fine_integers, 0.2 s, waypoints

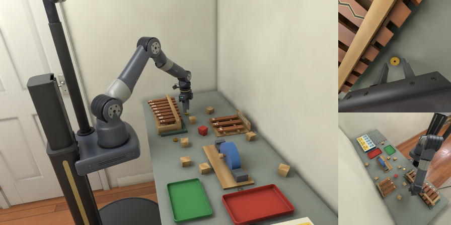R 559 226 43, -1 -1 -100, 74 68 -1, 38. Base. Camera -17 -1040 737, 30 84 -45, 92 -38 -9
55926,22602,4265,-12607,-28737,151,3839,0,0,0

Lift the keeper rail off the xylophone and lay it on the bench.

55623,22776,6265,-14858,-27723,142,3840,-9,14,-3
